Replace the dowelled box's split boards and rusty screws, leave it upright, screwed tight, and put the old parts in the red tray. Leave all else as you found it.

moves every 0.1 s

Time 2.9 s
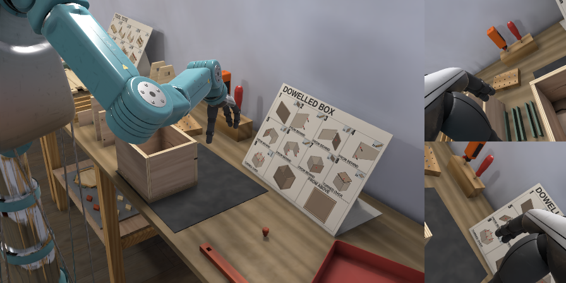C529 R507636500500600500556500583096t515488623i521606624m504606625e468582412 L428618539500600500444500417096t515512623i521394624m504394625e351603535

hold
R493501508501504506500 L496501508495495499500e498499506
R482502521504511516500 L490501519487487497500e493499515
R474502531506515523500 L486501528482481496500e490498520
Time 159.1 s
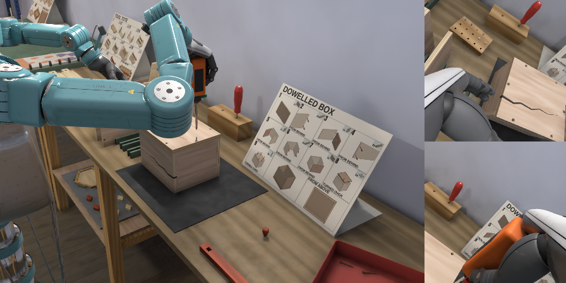C529 R490607514499600509582496558034t523522624i520572625m504570624e479588428 L433627547554544428465434434096t515512623i521394624m504394625e329593588

hold
hold
R499499500
hold
R500502500
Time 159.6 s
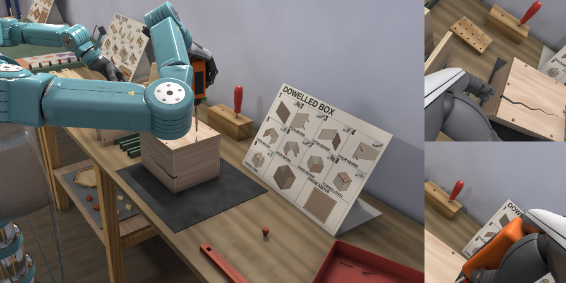C529 R490608514499600509582496558034t523522624i520572625m504570624e479588428 L433627547554544428465434434096t515512623i521394624m504394625e329593588

R500506500500500501500t498536486
R500508499
R500509499
R500508500
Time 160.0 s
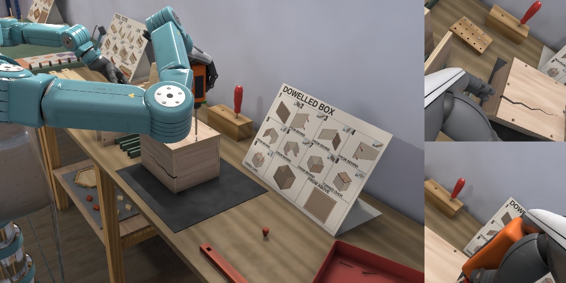C529 R490611514498600509582497558034t523522624i520572625m504570624e479590427 L433627547554544428465434434096t515512623i521394624m504394625e329593588

R500505500
R499504500
hold
hold
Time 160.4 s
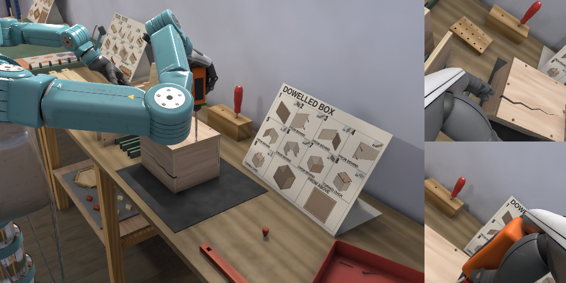C529 R490612514498600509582496558034t523522624i520572625m504570624e479590427 L433627547554544428465434434096t515512623i521394624m504394625e329593588

hold
R500501500t499536486
R500499500
R500497500
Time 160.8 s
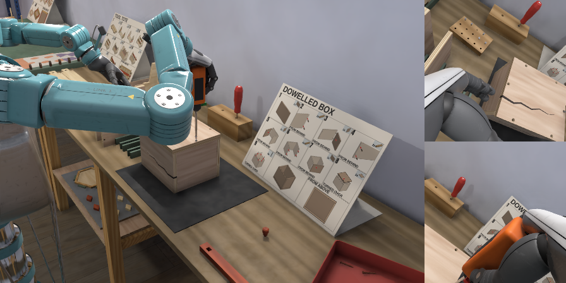C529 R490612514498600509582497558034t524522624i520572625m504570624e479590427 L433627547554544428465434434096t515512623i521394624m504394625e329593588

R500494500
R500491500
R500489500
R500487500
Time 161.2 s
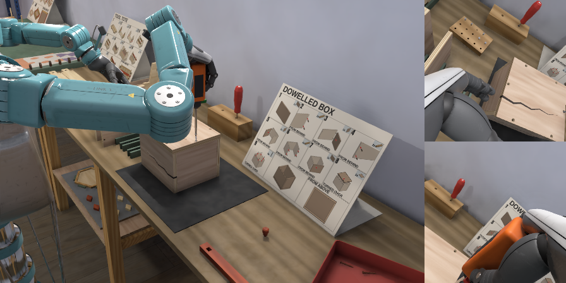C529 R490610514498600509582497558034t524522624i520572625m504570624e479589427 L433627547554544428465434434096t515512623i521394624m504394625e329593588

R500486500
R500485500
R500486499e501491500
R499491499
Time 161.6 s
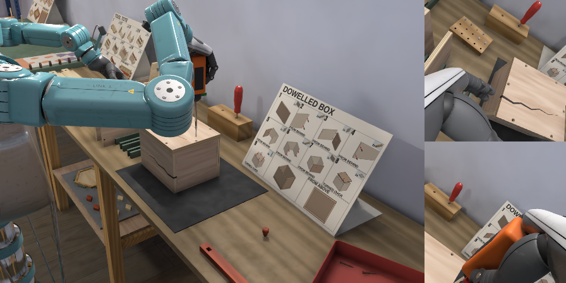C529 R490604514498600509582497558034t524522624i520572625m504570624e479586428 L433627547554544428465434434096t515512623i521394624m504394625e329593588

hold
hold
R500499501t500536486
hold
R510499498
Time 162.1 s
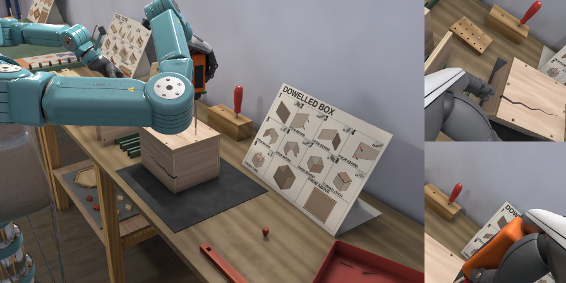C529 R490603514498600509582497558034t524522624i520572625m504570624e479586429 L433627547554544428465434434096t515512623i521394624m504394625e329593588

R528499494 L499500500
R541505490 L499500500
R543515490500499500500 L499500500
R540523491 L499500500
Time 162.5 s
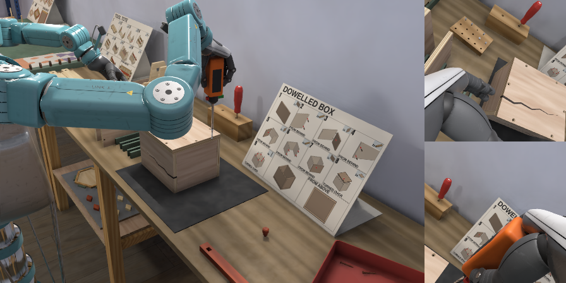C529 R504606511497600508581497558034t524522624i520572625m504570624e479587425 L433627547554544428465434434096t515512623i521394624m504394625e329593588

R538525491 L498500501
R538526491
R538527491 L498500500
R538527491500500499500
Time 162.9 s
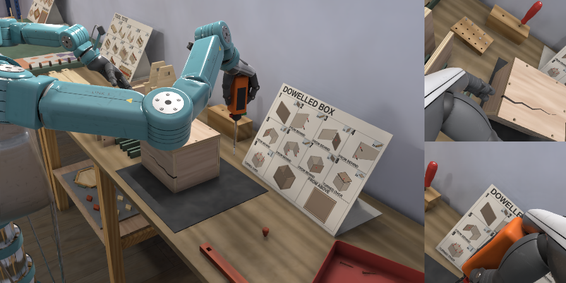C529 R520618507497600508581497559034t524522624i520572625m504570624e479591422 L432627548554544428465434434096t515512623i521394624m504394625e328593588

R538527492 L499501501
R529521494 L499500501
R514510497
R503501500501499499500
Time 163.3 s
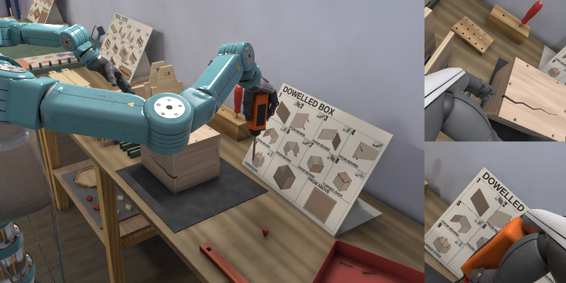C529 R532627504498600508581497559034t524522624i520572625m504570624e478594424 L432627548554544428465434434096t515512623i521394624m504394625e328593588

R499498500 L499500500
Re500496497
hold
hold
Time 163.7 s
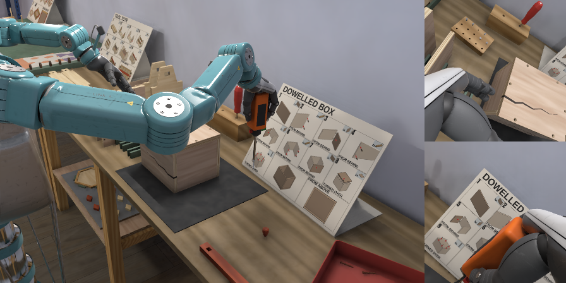C529 R532626504499600509580496559034t524522624i520572625m504570624e478593423 L432627548554544428465434434096t515512623i521394624m504394625e328593588

B501501501
B504507509
B510518522
B516531538
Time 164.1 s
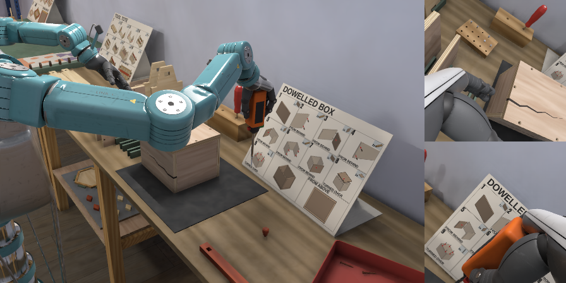C529 R530627512498600509579496562034t524522624i520572625m504570624e479593430 L429627553556544430467434432096t515512623i521394624m504394625e323593591

B521541551
B525549560
B526553565
B526553566
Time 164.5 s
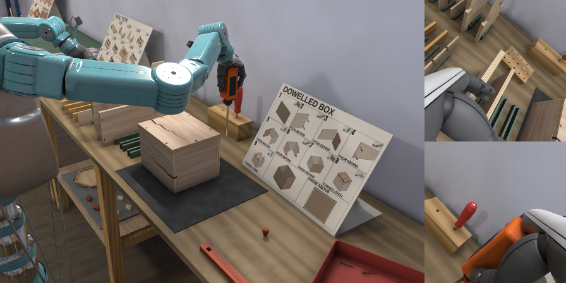C529 R511627565496600508567496575034t524522624i520572625m504570624e475593474 L404627587568544441479434428096t515512623i521394624m504394625e294593605

B525550562
B522543554
B517533542
B511521527
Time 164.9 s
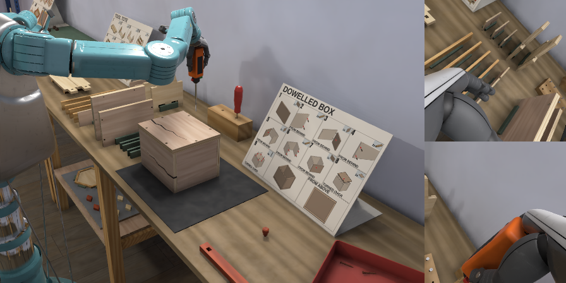C529 R484627611496600507553497585034t524522624i520572625m504570624e465593515 L375627615577543453491434426096t515512623i521394624m504394625e264593614

B505509512
hold
hold
hold
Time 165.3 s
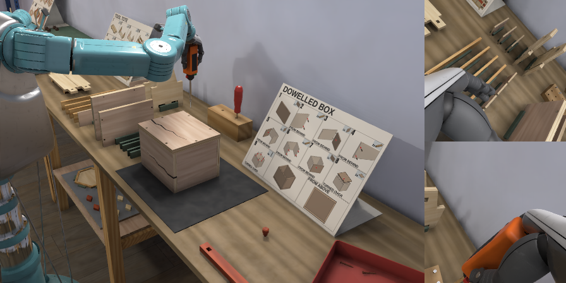C529 R481626615495600507552496586034t524522624i520572625m504570624e463593519 L372627617578544454493434425096t515512623i521394624m504394625e260593614

hold
hold
hold
hold
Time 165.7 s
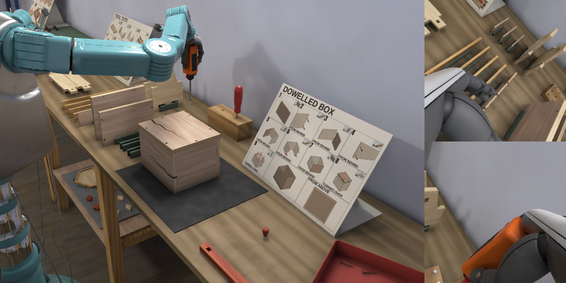C529 R481626615495600507551496586034t524522624i520572625m504570624e463593519 L372627617578544454493434425096t515512623i521394624m504394625e260593614

R501514499500493500500
R502527498500487500500
R502525498500490500500
R501512499
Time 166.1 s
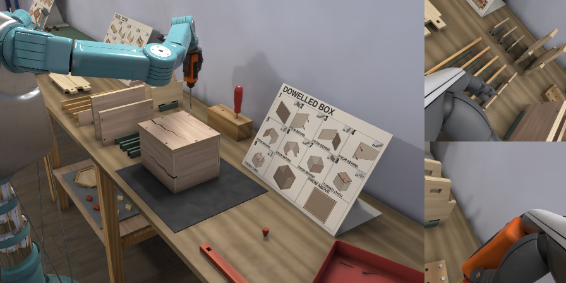C529 R482635615494600507541496591034t524522624i520572625m504570624e463596518 L372627617578544454493434425096t515512623i521394624m504394625e260593614

R499505500t501536486
hold
R500500500
hold
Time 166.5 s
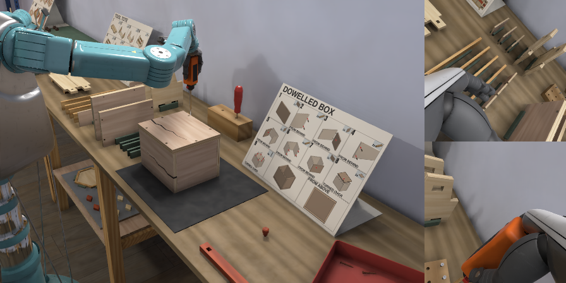C529 R482636615494600507540496591034t525522624i520572625m504570624e463597518 L372627617578544454493434425096t515512623i521394624m504394625e260593614

hold
hold
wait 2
R501499499
hold
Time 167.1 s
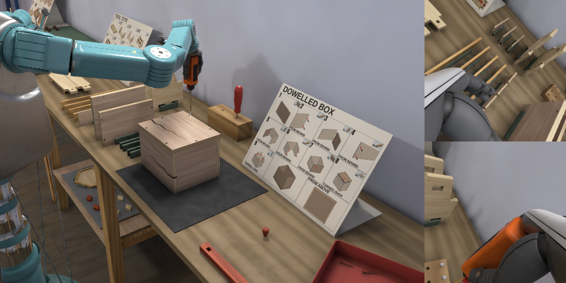C529 R482636614494600507540496591034t525522624i520572625m504570624e463597518 L372627617578544454493434425096t515512623i521394624m504394625e260593614

R500498499
hold
Rt499536487
hold
R500501500499500499500
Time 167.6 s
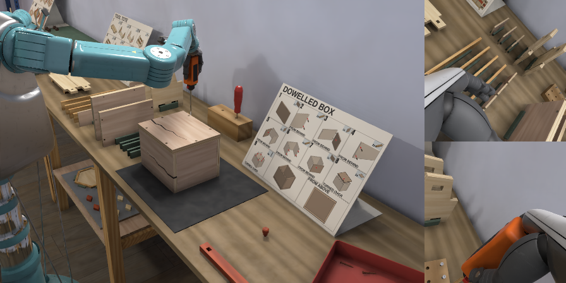C529 R482636614495600507540496591034t525522624i520572625m504570624e463597518 L372627617578544454493434425096t515512623i521394624m504394625e260593614

R500505500
R500508500499500499500
R500509500
R500509500
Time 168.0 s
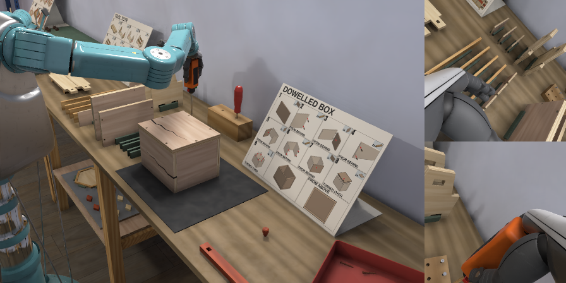C529 R482640614496600505540497591034t525522624i520572625m504570624e463598518 L372627617578544454493434425096t515512623i521394624m504394625e260593614

R500511500
R500511500
R500509500
R501506496502500501500
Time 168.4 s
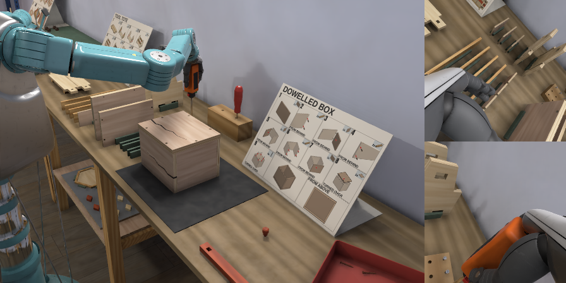C529 R482644614496600506540497591034t525522624i520572625m504570624e462600518 L372627617578544454493434425096t515512623i521394624m504394625e260593614

R504503490506500503500
R507501485510500505500
R509501482512500506500
R509502481513500507500
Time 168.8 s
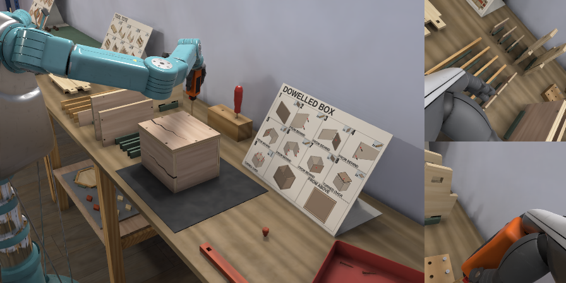C529 R485646609489597520541486590034t525522624i520572625m504570624e464602508 L372627617578544454493434425096t515512623i521394624m504394625e260593614

R509503482513500507500
R507503486510500505500
R504501493
hold
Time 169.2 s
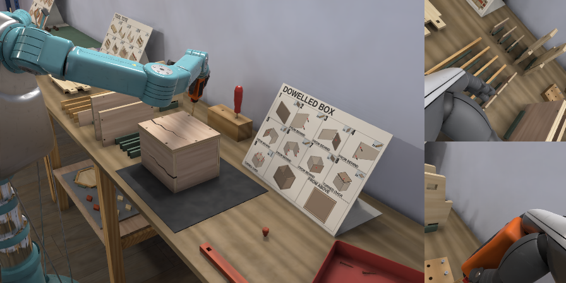C529 R487647604483593531542478588034t525522624i520572625m504570624e465603499 L372627617578544454493434425096t515512623i521394624m504394625e260593614

hold
hold
R500495499 L515493497505503496500
R500490499 L531486495509506492500
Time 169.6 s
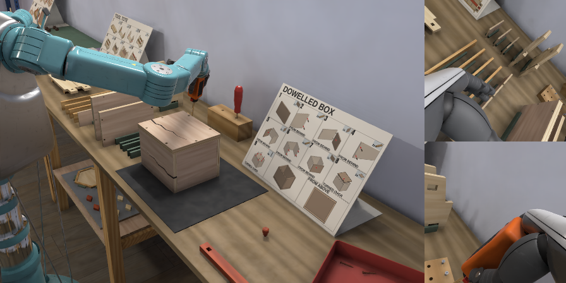C529 R487645604483594531542479588034t525522624i520572625m504570624e465603499 L376625616578543454488438423096t515512623i521394624m504394625e262593615

R500482500 L539482495511508490500
R497476499 L538482495511508489500
R486467496497500499500 L537482495511507489500
R473462492494500497500 L537482495511507489500e528501503
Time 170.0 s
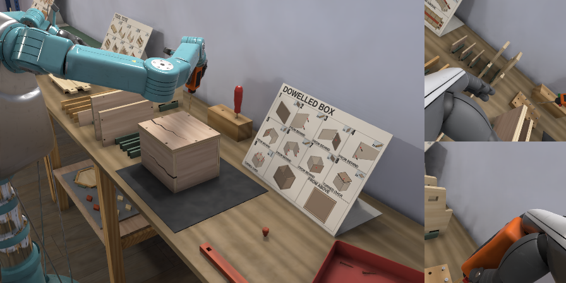C529 R483635603484595528542481589034t525522624i520572625m504570624e466599497 L393617614579538451471453416096t515512623i521394624m504394625e273595617

R466458491493500496500 L538482495511507489500e529500502
R465459490493500496500 L538482495511507490500
R465459491493500497500 L537483495512507490500
R465459491492500497500 L537482495512507489500
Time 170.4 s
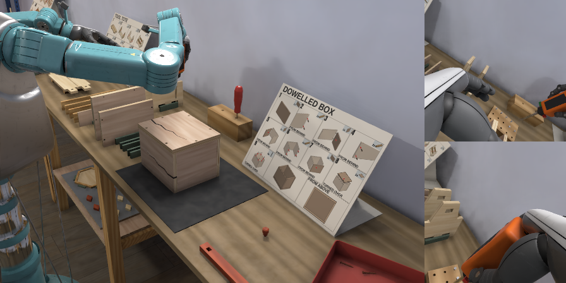C529 R469618599490598519541487590034t525522624i520572625m504570624e467593497 L409610612578535449456473414096t515512623i521394624m504394625e286595617

R465459491492499497500e501486515 L537482495511507489500
R464459491492499497500e501484517 L538482495511507489500
R465460491492500497500t498536487m501490496 L538482495511507489500
R467462491493500497500 L535484496510507490500
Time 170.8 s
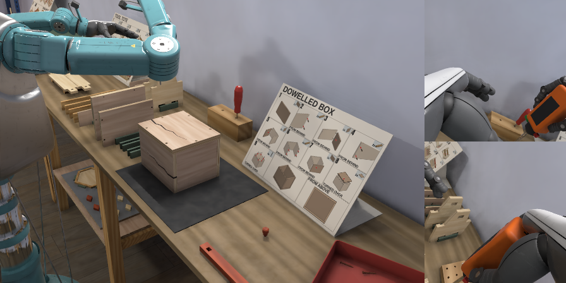C529 R454602595495600508541495591034t525522624i520572625m504570624e468587504 L425602609578531445444495417096t515512623i521394624m504394625e300595616

R479475494495500498500 L522489498507504494500
R491490498
hold
hold
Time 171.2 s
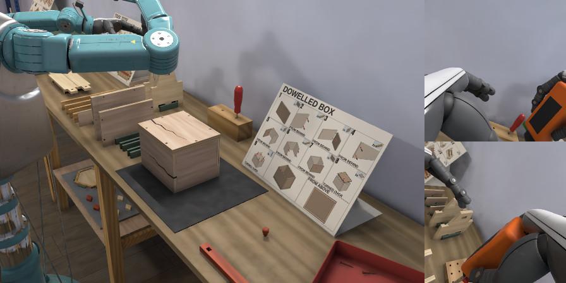C529 R451597594496600505541497591034t525522624i520572625m504570624e467584509 L428600609577531445442500419096t515512623i521394624m504394625e305593614

hold
hold
L513507490
L525514479e526515488
L532518473e531519483
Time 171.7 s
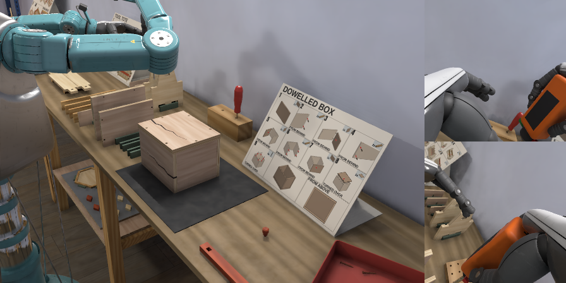C529 R450597594496600505541497591034t525522624i520572625m504570624e467584509 L433603605577531445442500419096t515512623i521394624m504394625e310596612

L531517473500499500500e531518481
L530515473e531516479
L527512474e528509481
L513508477e514504490
